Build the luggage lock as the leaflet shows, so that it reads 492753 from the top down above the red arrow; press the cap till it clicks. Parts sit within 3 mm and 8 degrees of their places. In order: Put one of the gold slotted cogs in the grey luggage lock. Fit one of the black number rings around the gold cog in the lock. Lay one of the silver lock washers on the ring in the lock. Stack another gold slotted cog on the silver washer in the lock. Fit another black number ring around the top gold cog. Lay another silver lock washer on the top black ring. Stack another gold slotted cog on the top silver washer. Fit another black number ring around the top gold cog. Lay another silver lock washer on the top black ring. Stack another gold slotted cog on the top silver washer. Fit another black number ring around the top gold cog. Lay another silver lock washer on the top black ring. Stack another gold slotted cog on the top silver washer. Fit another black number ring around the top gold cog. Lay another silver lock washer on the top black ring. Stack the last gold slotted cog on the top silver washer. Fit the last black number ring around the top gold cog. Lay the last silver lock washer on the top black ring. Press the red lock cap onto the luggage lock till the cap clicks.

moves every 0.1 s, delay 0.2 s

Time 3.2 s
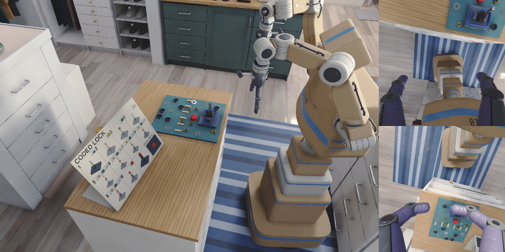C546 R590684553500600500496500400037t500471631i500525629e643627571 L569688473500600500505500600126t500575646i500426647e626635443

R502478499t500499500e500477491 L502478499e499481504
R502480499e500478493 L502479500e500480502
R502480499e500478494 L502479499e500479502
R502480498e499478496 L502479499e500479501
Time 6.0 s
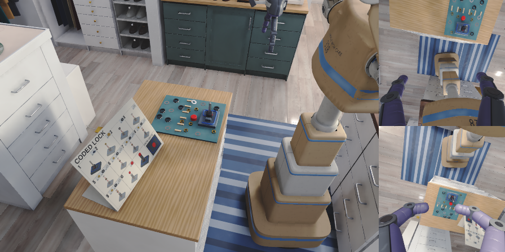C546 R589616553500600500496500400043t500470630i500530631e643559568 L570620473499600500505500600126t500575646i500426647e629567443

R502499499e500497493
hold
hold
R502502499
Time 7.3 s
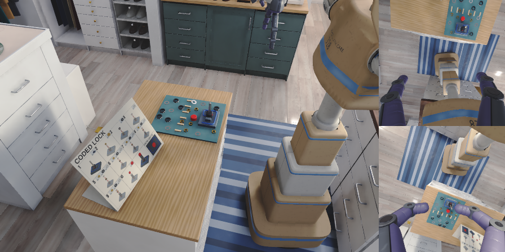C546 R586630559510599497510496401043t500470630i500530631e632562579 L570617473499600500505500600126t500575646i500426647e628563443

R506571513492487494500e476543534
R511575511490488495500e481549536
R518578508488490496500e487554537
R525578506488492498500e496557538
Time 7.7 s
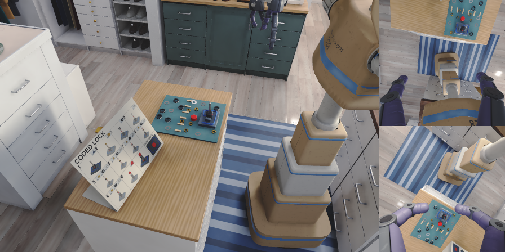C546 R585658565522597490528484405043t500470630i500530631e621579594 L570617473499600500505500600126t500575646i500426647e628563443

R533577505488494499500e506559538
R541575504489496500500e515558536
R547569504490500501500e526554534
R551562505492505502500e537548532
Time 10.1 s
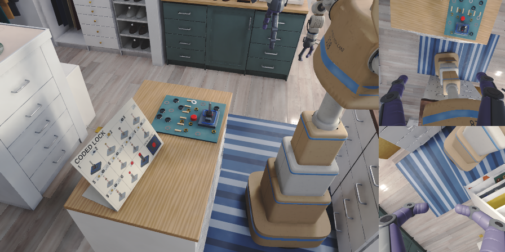C546 R675725610500600500424500436043t500470630i500530631e691604626 L570617473499600500505500600126t500575646i500426647e628563443

hold
hold
R500500498
hold
R501500499
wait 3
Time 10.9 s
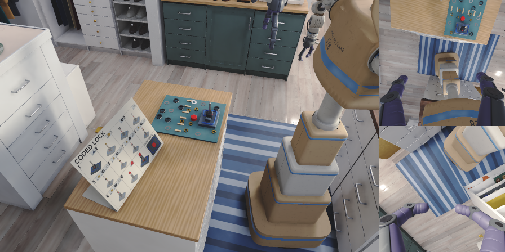C546 R675724610500600500424500435043t500470630i500530631e692604626 L570617473499600500505500600126t500575646i500426647e628563443

B501499504
B502498511
B503496519
B504494527
B505493534
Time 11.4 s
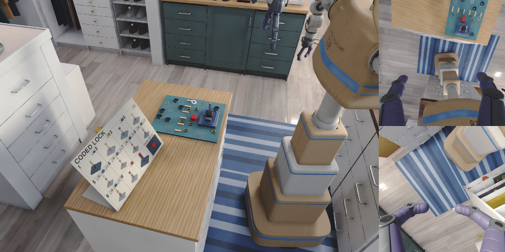C546 R672724611500600500425500434043t500470630i500530631e689604627 L570617472499600500502500600126t500575646i500426647e628563443

B506492540
B507490548
B508489553
B509488558
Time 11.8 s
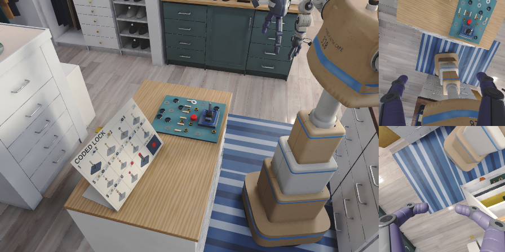C546 R656724614500600500433500426043t500470630i500530631e673604631 L570617464499600500491500600126t500575646i500426647e631563442

B510486565
B510485570
B511485573
B512485577
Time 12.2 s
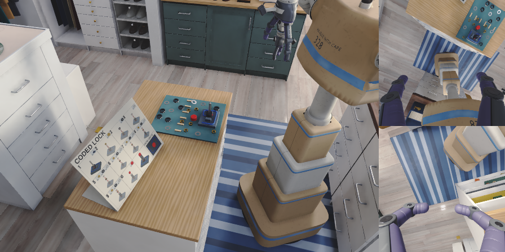C546 R630724615500600500447500415043t500470630i500530631e645604635 L572617452499600500473500596126t500575646i500426647e636563441

B513484580
B513483582
B513483582
B514483585
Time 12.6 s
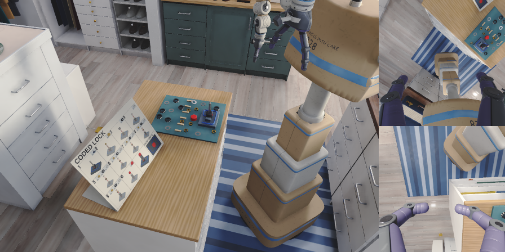C546 R597724609500600500469500405043t500470630i500530631e607604632 L579617437499600500452500588126t500575646i500426647e643563441

B513483584
B513483585
B513483582
B513484578
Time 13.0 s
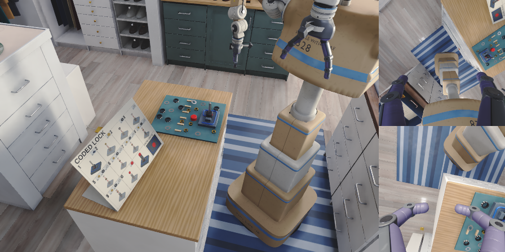C546 R563724594500600500494500400043t500470630i500530631e568604619 L589617423499600499431500572126t500575646i500426647e650563443

B512484578
B511485573
B511485571
B510487564
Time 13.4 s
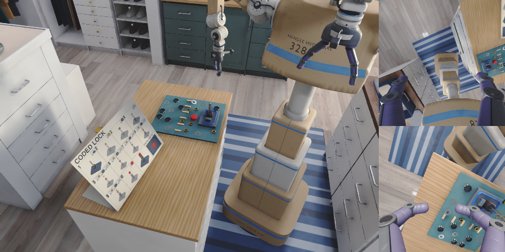C546 R536724572500600500518500402043t500470630i500530631e534604598 L601617413499600499416500554126t500575646i500426647e656563447

B510488560
B508489553
B507490548
B506491542
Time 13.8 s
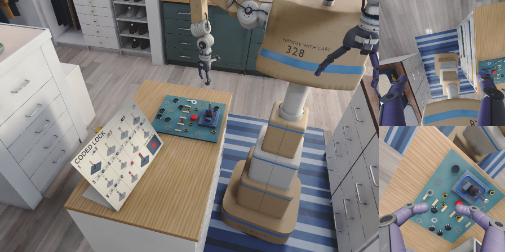C546 R519724551500600500536500407043t500470630i500530631e511604575 L613617407499600499407500537126t500575646i500426647e661563451

B505493535
B504494527
B503496519
B502498512
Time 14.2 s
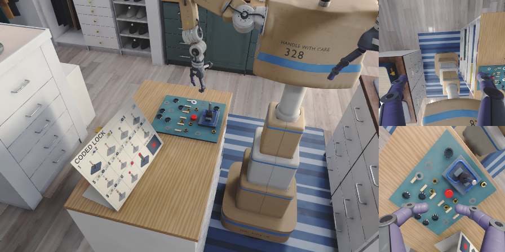C546 R510724536500600500547500412043t500470630i500530631e499604557 L621617405500600499403500526126t500575646i500426647e663563455

hold
hold
hold
hold
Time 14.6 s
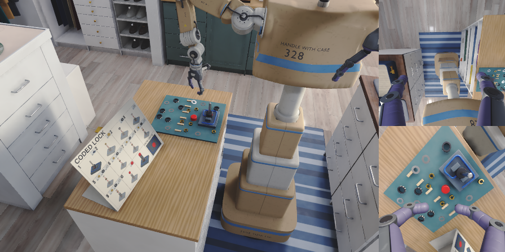C546 R508724532500600500550500413043t500470630i500530631e495604551 L623617404500600499403500523126t500575646i500426647e664563455

hold
hold
hold
hold
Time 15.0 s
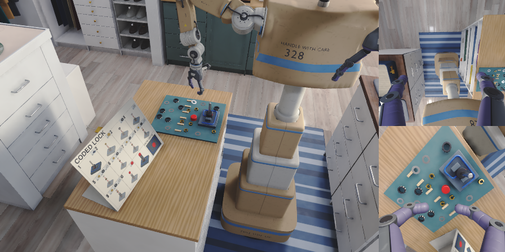C546 R508724532500600500550500413043t500470630i500530631e495604552 L623617404500600499403500523126t500575646i500426647e664563455

hold
R500519498500499500500t500506500i500495500
R498538493500498500500
R495546486500496500500i500495500
R492545480500495501500t500501499i500497499
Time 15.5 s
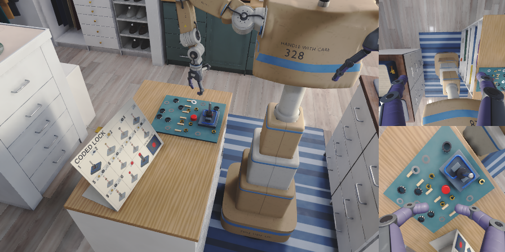C546 R508727532500600500550500413041t500471630i500529631e493607550 L623617404500600499403500523126t500575646i500426647e664563455

R491545476500494501500t500505497i500490495
R491542475500493500500t500500499i500496499
R492539478500494500500t500504499i500490497
R494533484500496501500t500498502i500505503
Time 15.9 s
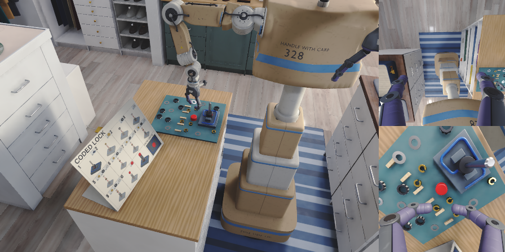C546 R504747524500600500556500417029t500477629i500522629e486626536 L623617404500600499403500523126t500575646i500426647e664563455

R497525491500497501500
R500515497
R501507500i500503501
hold
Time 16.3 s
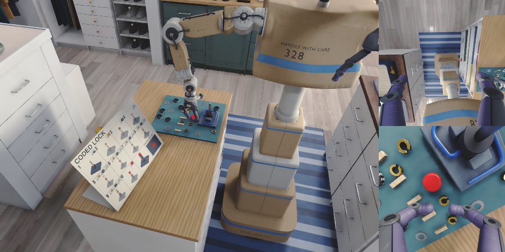C546 R501761516500600500562500422027t500477630i500521630e485639525 L623617404500600499403500523126t500575646i500426647e664563456

hold
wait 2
R500500501
R499500501
hold
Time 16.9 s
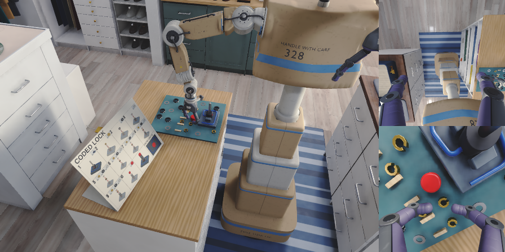C546 R501763516500600500562500422031t500476630i500523631e485640524 L623617404500600499403500523126t500575646i500426647e664563455

hold
hold
R502502500
R502504500500499500500
R501506500500498500500
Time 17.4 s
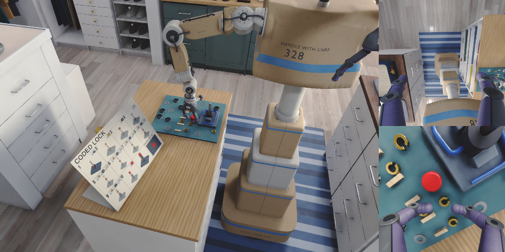C546 R501763516500600500562500422031t500476630i500523631e485640524 L623617404500600499403500523126t500575646i500426647e664563455

R502506500
R502506500500498500500
R502507500
R501507501
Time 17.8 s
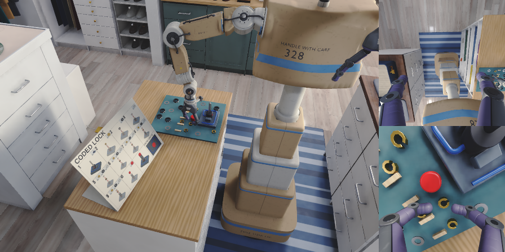C546 R501765515500600500563500423031t500476630i500523631e485642523 L623617404500600499403500523126t500575646i500426647e664563455

R501506501
R501506501
R502506500
R501506500
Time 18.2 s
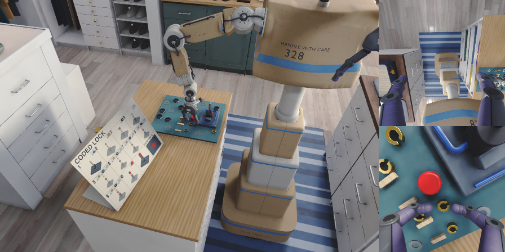C546 R501767515500600500565500424031t500476630i500523631e486644521 L623617404500600499403500523126t500575646i500426647e664563455

R501506501
R501506501
R501500501
R501500501
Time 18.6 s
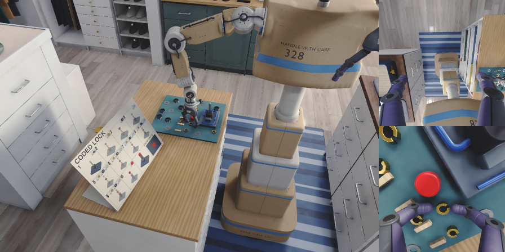C546 R501769515500600500565500424031t500476630i500523630e486646520 L623617404500600499403500523126t500575646i500426647e664563455

hold
hold
hold
hold
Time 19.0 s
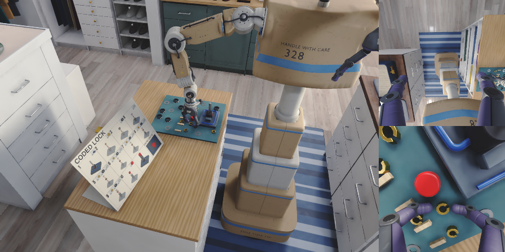C546 R501769515500600500565500424031t500476630i500524630e486646520 L623617404500600499403500523126t500575646i500426647e664563456

Rt500506500i500495500
R501500501
Ri500495500
R501502501t500502500i500495500
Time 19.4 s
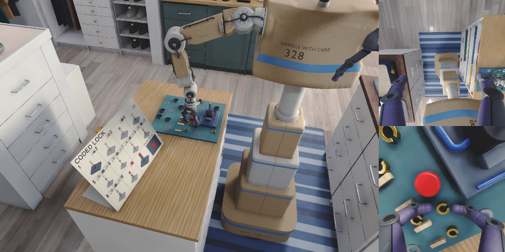C546 R501769515500600500565500424029t500477630i500523631e486646520 L623617404500600499403500523126t500575646i500426647e664563456

R501502501t500502500i500495500
Rt500499500i500501500
Rt500499499i500498499
hold
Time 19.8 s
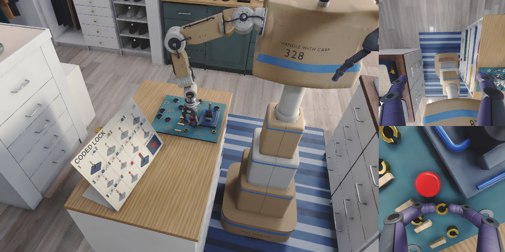C546 R501769515500600500565500424020t500482630i500518631e486646520 L623617404500600499403500523126t500575646i500426647e664563456

Rt500501499i500497499
hold
R501500501
R501496501t500501500
R501490500
R501481500
